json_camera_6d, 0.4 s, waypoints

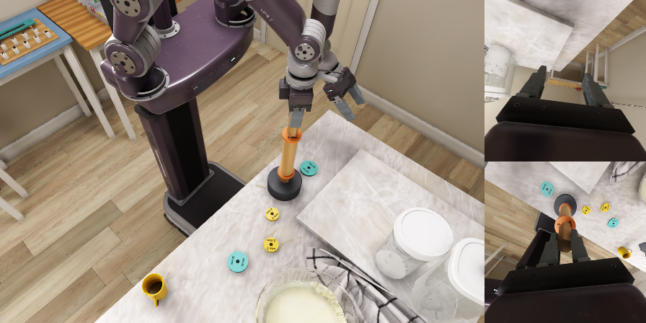R 131 -109 854, 2 57 82, -3 82 -57, 24. L 350 -165 1061, 61 71 36, 54 -70 47, 70. Base. Camera 981, -2 -57 -82
{"right": {"position": [0.131, -0.109, 0.854], "rotation": [0.999, 0.016, -0.031, -0.030, 0.824, -0.566], "gripper": 0.024}, "left": {"position": [0.350, -0.165, 1.061], "rotation": [-0.582, 0.093, 0.808, 0.539, -0.700, 0.469], "gripper": 0.070}, "base": [0.000, 0.000, 0.000]}

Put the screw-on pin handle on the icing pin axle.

{"right": {"position": [0.131, -0.110, 0.854], "rotation": [0.998, 0.046, -0.050, -0.066, 0.823, -0.565], "gripper": 0.037}, "left": {"position": [0.349, -0.164, 1.062], "rotation": [-0.582, 0.093, 0.808, 0.539, -0.700, 0.469], "gripper": 0.070}, "base": [0.000, 0.000, 0.000]}
